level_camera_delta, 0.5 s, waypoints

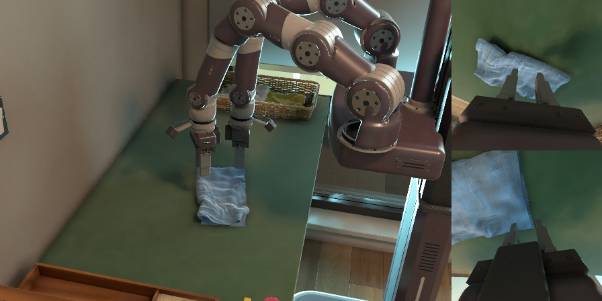R 61 929 1436, -1 100 -3, 2 3 100, 37. L -45 861 1296, 1 100 0, -28 1 96, 37. Base. Camera 1744, 1 53 85, 100 -2 0

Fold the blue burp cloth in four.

R500508500498500499500 L496505523501534500500 B500500500
